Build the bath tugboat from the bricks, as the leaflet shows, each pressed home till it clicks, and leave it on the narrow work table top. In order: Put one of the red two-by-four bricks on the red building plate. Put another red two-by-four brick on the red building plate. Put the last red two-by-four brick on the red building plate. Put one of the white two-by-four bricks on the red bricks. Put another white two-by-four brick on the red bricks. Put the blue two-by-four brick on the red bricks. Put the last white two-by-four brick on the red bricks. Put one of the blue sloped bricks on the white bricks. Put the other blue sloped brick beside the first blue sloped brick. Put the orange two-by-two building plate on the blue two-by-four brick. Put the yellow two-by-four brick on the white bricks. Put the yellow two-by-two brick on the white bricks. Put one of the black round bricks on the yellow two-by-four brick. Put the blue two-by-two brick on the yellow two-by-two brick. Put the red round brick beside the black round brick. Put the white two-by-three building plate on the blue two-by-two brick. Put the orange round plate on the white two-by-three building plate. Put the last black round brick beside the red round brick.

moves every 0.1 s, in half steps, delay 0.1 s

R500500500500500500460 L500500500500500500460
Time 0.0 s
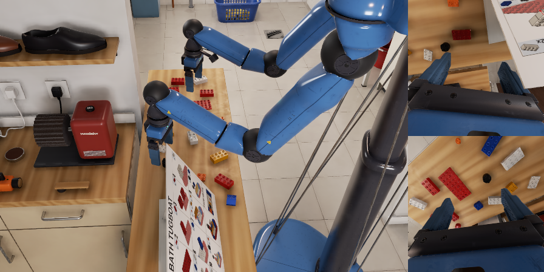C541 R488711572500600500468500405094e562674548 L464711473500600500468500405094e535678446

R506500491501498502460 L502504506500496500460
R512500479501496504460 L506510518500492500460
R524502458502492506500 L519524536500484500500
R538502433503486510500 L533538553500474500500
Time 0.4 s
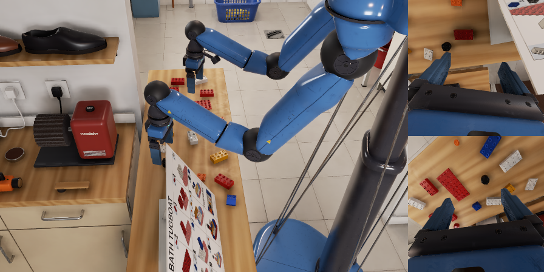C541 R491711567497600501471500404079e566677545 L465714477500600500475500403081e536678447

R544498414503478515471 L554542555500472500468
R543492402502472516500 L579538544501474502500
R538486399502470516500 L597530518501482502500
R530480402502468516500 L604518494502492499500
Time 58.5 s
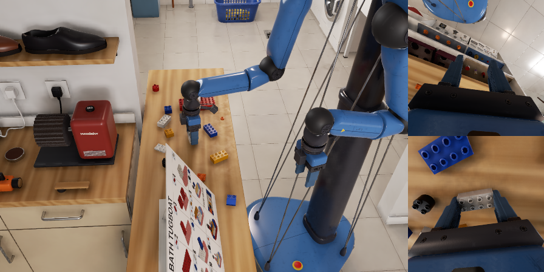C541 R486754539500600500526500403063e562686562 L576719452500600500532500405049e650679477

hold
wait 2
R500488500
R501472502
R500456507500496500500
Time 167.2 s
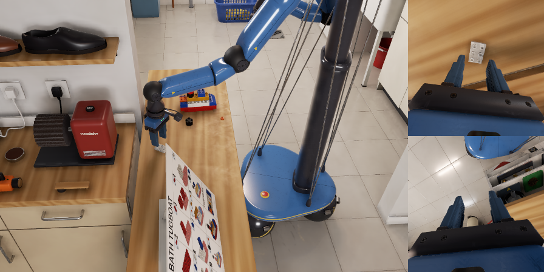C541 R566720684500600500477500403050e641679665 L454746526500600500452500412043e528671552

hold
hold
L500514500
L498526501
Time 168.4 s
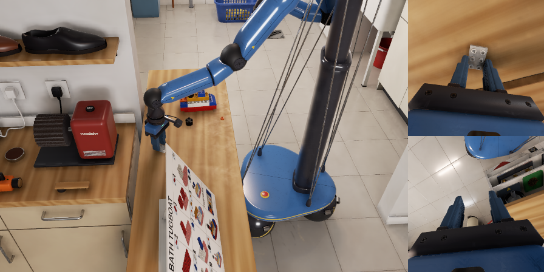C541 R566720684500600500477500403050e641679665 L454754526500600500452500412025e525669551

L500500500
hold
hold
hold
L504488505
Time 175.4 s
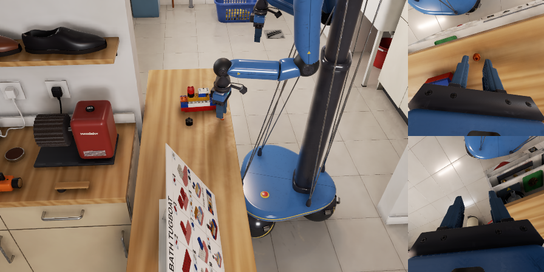C541 R566720684500600500477500403050e641679665 L517752572500600500460500408029e596686569

L500510500498500501470
hold
L504500499
hold
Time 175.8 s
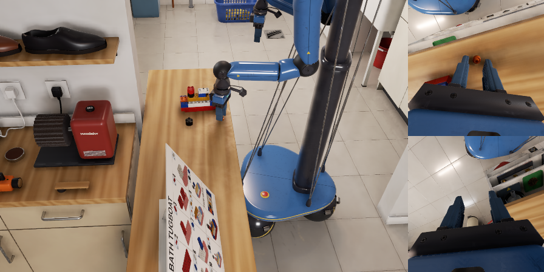C541 R566720684500600500477500403050e641679665 L517754572500600500460500408017e596686569

hold
hold
hold
hold
L500486500
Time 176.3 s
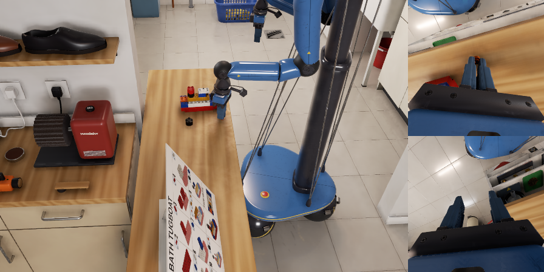C541 R566720684500600500477500403050e641679665 L517754572500600500460500408008e596686569

L500470500
L500456500
L498448501500498500500
L491440511502492499500
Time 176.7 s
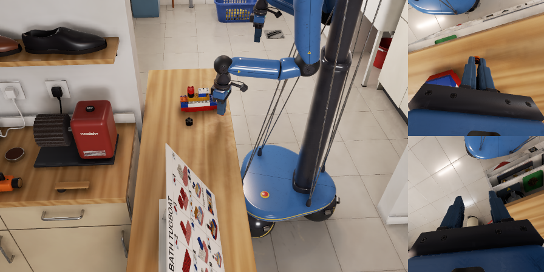C541 R566720684500600500477500403050e641679665 L517745572499600500461499408008e597686569

L479434522502482499500
L461442531500472500500
L445452537500466500500
L431456538502464499500
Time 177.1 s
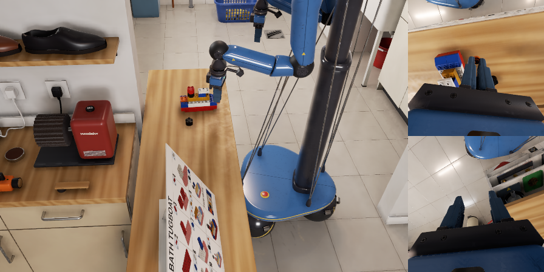C541 R566720684500600500477500403050e641679665 L509732578499600500479500402008e587688568

L425458537502464499500
L444470545500466500500
L470486551500470500500
L489496543500478500500
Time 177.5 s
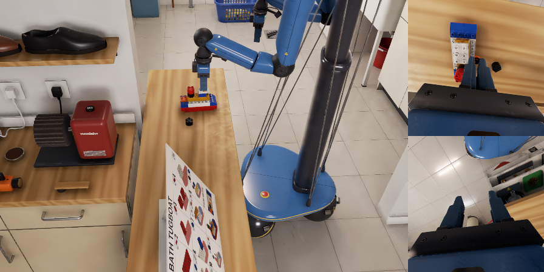C541 R566720684500600500477500403050e641679665 L497726588500600500505500400008e572688571

L497500527501486502500
L501502512
L500500503
hold
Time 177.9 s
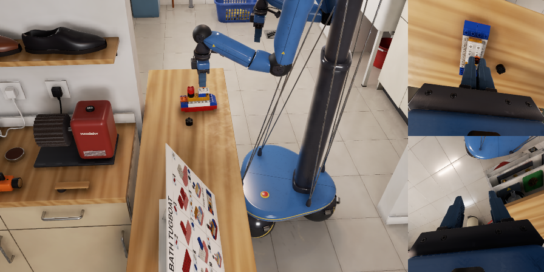C541 R566720684500600500477500403050e641679665 L497726592500600500511500401008e571688571

hold
hold
hold
L503506500
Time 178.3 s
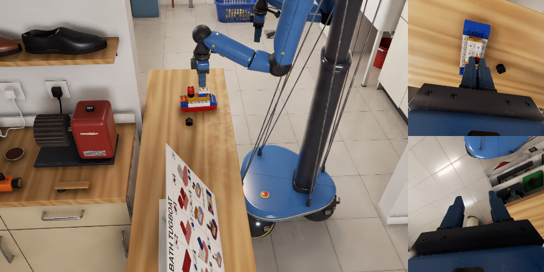C541 R566720684500600500477500403050e641679665 L496726592500600500511500401008e571688571

L504512499
L504516499
L502516499
L500512500
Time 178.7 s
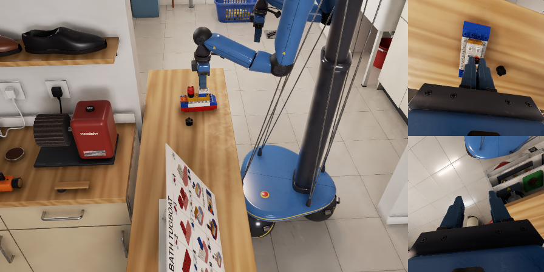C541 R566720684500600500477500403050e641679665 L497729592500600500511500401008e572688571

L500508500
L500510500
L500514500
L500514500
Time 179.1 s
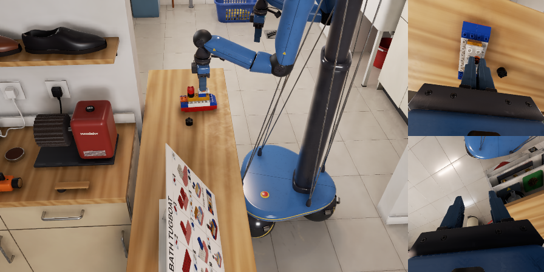C541 R566720684500600500477500403050e641679665 L497731592500600500511500401008e573688571

L500512500
L500506500
L502500499
hold
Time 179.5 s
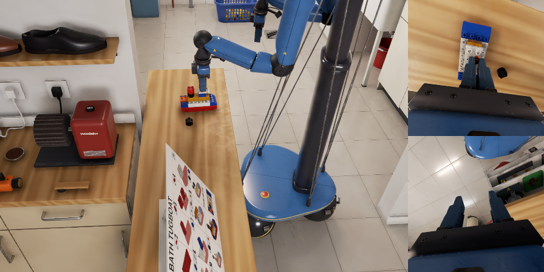C541 R566720684500600500477500403050e641679665 L497731592499600500511500401008e573688571

L500500500
hold
hold
L500500500500500500512
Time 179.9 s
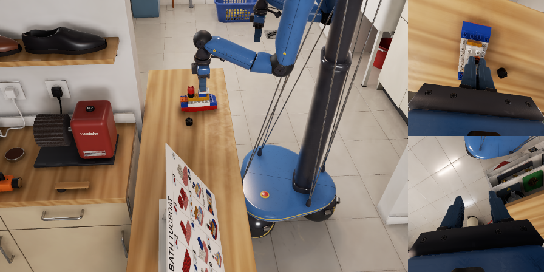C541 R566719684500600500477500403050e641679665 L497731592500600500511500401008e573688571

hold
hold
hold
hold
hold
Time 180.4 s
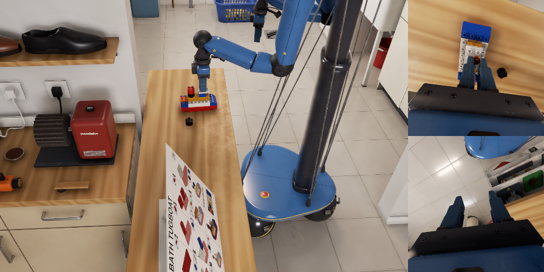C541 R566720684500600500477500403050e641679665 L497731592500600500511500401020e573688571

L502492499
L502478496
L505472476500498500529
L515474445
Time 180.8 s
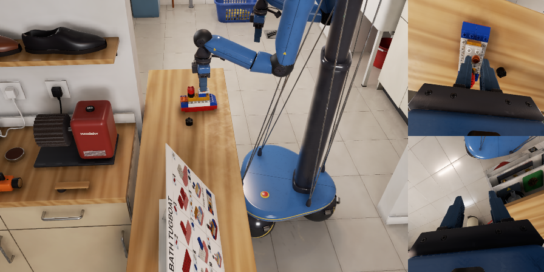C541 R566720684500600500477500403050e641679665 L497728591499600500511500401027e573688571

L503500429499502498500
L475540432499510498500
L453566438500518500500
L443570445500526500500
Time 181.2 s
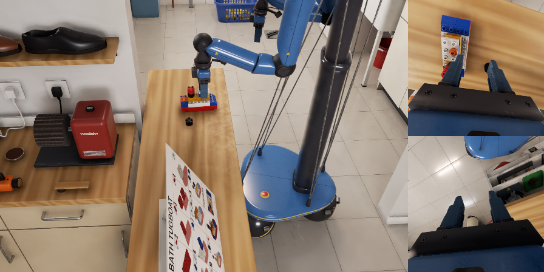C541 R566719684500600500477500403050e641679665 L495732576500600500507500400049e572688570

R498500501 L445562451498532501500
L456548456498534501500
L468532466498528501500
L482518478498520501500
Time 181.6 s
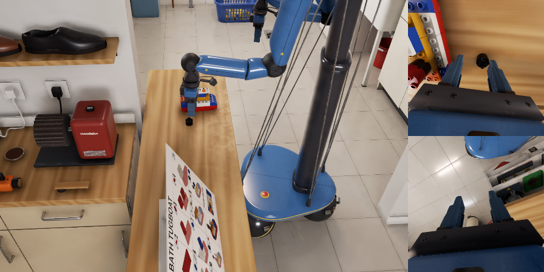C541 R566720684500600500477500403050e641679665 L484744566501600500484500401049e563687569

L492508489498510501500
hold
hold
hold
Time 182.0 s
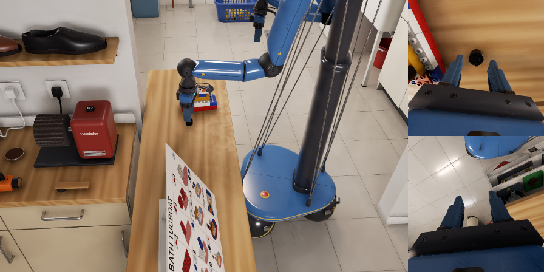C541 R566719684500600500477500403050e641679665 L482746564500600500477500403049e562686569

L500516500
L500530500
L500532500501502502500
L500530500501502502460
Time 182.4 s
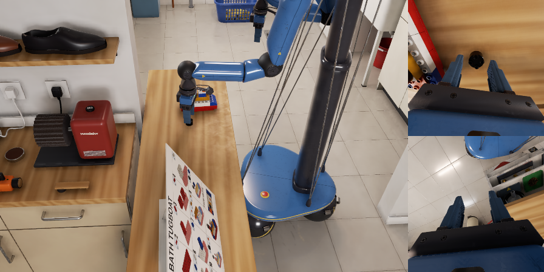C541 R566720684500600500477500403050e641679665 L482750564500600500477500403049e562686569

L502520499500500500460
L500506500500500500460
hold
L500500500
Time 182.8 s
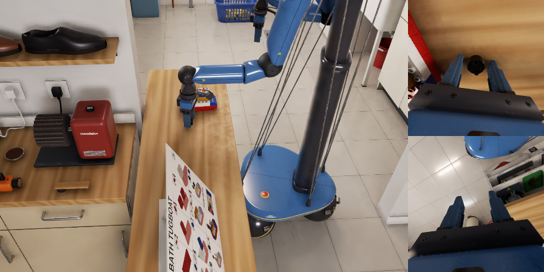C541 R566719684500600500477500403050e641679665 L482754564500600500476500403042e562686568

L500500500500500500465
hold
hold
hold
L500486500
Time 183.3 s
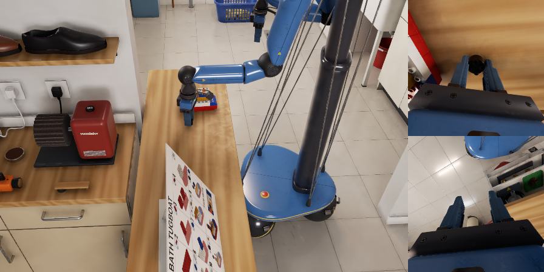C541 R566720684500600500477500403050e641679665 L482754564500600500476500403030e562686568

L500470500
L500456500
L501446504500502500500
L502442520500514500500
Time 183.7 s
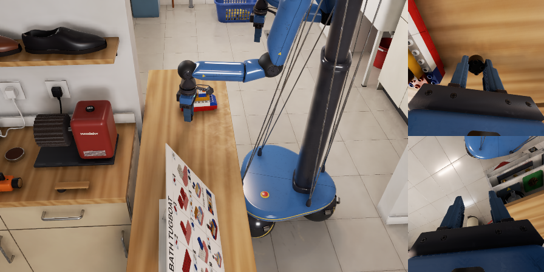C541 R566720684500600500477500403050e641679665 L482745564499600500476500403030e562687569

L503444538500526500500
L500448544500534497500
L496450545500536497500
L491446541500536500500
